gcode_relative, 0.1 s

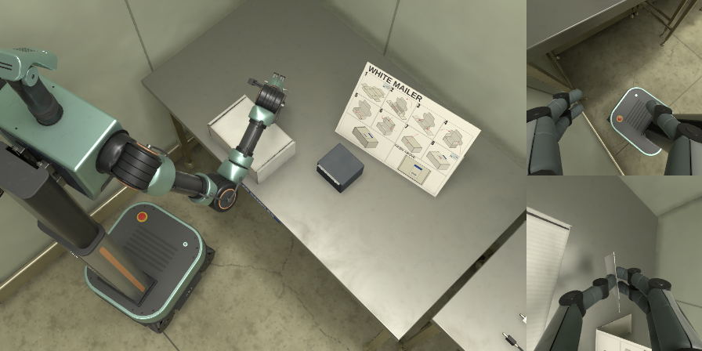R 630 -293 1014, 59 31 -75, 79 0 62, 0, tips 0 -4 145, 12 8 146, -12 9 146. L 223 117 861, 33 -47 -82, -82 -58 0, 89, tips 0 54 145, 12 -52 147, -12 -53 147. Base. Camera -236 -874 2672, 32 24 -92, 54 -84 -4

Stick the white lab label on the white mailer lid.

T1 G91 G1 X-0.1 Y1.0 Z0.3
T2 G91 G1 X0.0 Y0.9 Z-0.1 A0.0 B0.0 C0.0 S89.7
M100 (base) 0.0 0.5 0.0
